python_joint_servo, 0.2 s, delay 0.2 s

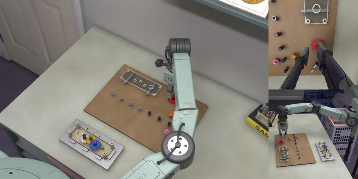R joints 19 101 -86 61 -82 99 -54, 855 136 78, -1 0 -100, 99 11 -1, 21. Torso joints 600. Base. Camera 148 -277 1148, 46 40 -80, 66 -75 1
arm.servo_j([0.328, 1.756, -1.507, 1.060, -1.433, 1.721, -0.936])
arm.gripper.move(0.021)
torso.move(0.600)
base.move(0.000, 0.000, 0.000)

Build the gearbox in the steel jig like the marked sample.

arm.servo_j([0.302, 1.738, -1.522, 1.000, -1.454, 1.701, -1.003])
